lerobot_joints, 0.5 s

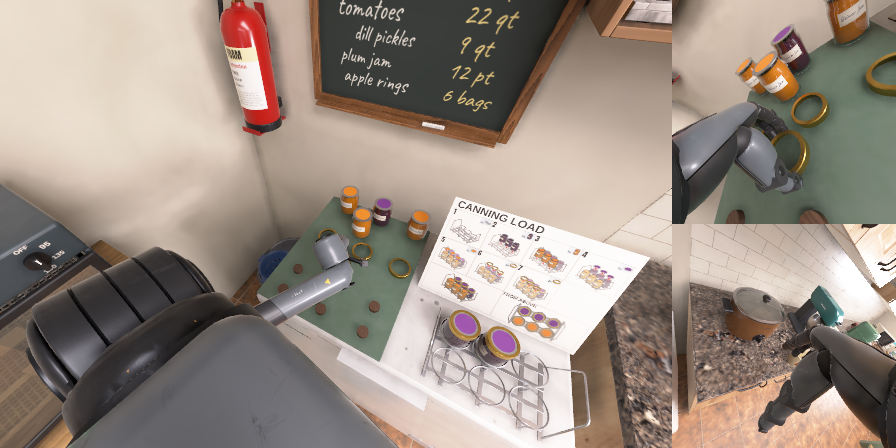R joints 75 134 -76 115 -90 57 -140, 429 -499 443, 2 -1 -100, 82 -57 2, 96, tips 17 -13 122, 29 106 123, 6 107 125, -18 107 121. L joints -12 24 -16 102 -11 -61 57, 474 339 37, -1 1 -100, -85 -52 0, 66, tips 17 -6 123, 27 -88 124, 6 -89 124, -13 -40 61. Torso joints 838. Base. Camera 110 51 740, 51 43 -75, 65 -76 0
{"right_j1.pos": 75.1, "right_j2.pos": 134.3, "right_j3.pos": -76.1, "right_j4.pos": 114.9, "right_j5.pos": -90.2, "right_j6.pos": 57.0, "right_j7.pos": -139.6, "right_grip.pos": 100, "right_thumb_x.pos": 16.8, "right_thumb_y.pos": -12.7, "right_thumb_z.pos": 121.9, "right_index_x.pos": 29.1, "right_index_y.pos": 106.0, "right_index_z.pos": 123.5, "right_middle_x.pos": 5.6, "right_middle_y.pos": 107.0, "right_middle_z.pos": 124.6, "right_ring_x.pos": -18.0, "right_ring_y.pos": 106.8, "right_ring_z.pos": 121.1, "left_j1.pos": -12.0, "left_j2.pos": 23.7, "left_j3.pos": -16.1, "left_j4.pos": 102.4, "left_j5.pos": -11.3, "left_j6.pos": -61.4, "left_j7.pos": 56.9, "left_grip.pos": 69, "left_thumb_x.pos": 16.7, "left_thumb_y.pos": -6.0, "left_thumb_z.pos": 123.4, "left_index_x.pos": 27.3, "left_index_y.pos": -88.2, "left_index_z.pos": 124.5, "left_middle_x.pos": 5.6, "left_middle_y.pos": -88.8, "left_middle_z.pos": 124.1, "left_ring_x.pos": -13.2, "left_ring_y.pos": -40.0, "left_ring_z.pos": 60.7, "t1.pos": 837.8, "forward.pos": 0.0, "left.pos": 0.0, "turn_left.pos": 0.0}

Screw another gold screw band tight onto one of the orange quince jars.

{"right_j1.pos": 75.1, "right_j2.pos": 134.4, "right_j3.pos": -76.0, "right_j4.pos": 115.0, "right_j5.pos": -90.2, "right_j6.pos": 57.1, "right_j7.pos": -139.6, "right_grip.pos": 100, "right_thumb_x.pos": 16.8, "right_thumb_y.pos": -12.7, "right_thumb_z.pos": 121.9, "right_index_x.pos": 29.1, "right_index_y.pos": 105.9, "right_index_z.pos": 123.5, "right_middle_x.pos": 5.6, "right_middle_y.pos": 107.0, "right_middle_z.pos": 124.6, "right_ring_x.pos": -18.0, "right_ring_y.pos": 106.8, "right_ring_z.pos": 121.1, "left_j1.pos": 7.1, "left_j2.pos": 15.9, "left_j3.pos": -10.2, "left_j4.pos": 94.8, "left_j5.pos": -18.4, "left_j6.pos": -88.1, "left_j7.pos": 71.2, "left_grip.pos": 53, "left_thumb_x.pos": 17.7, "left_thumb_y.pos": -22.1, "left_thumb_z.pos": 123.4, "left_index_x.pos": 26.4, "left_index_y.pos": -79.2, "left_index_z.pos": 124.5, "left_middle_x.pos": 5.6, "left_middle_y.pos": -79.9, "left_middle_z.pos": 124.0, "left_ring_x.pos": -13.2, "left_ring_y.pos": -41.0, "left_ring_z.pos": 57.7, "t1.pos": 837.4, "forward.pos": 0.0, "left.pos": 0.0, "turn_left.pos": 0.0}
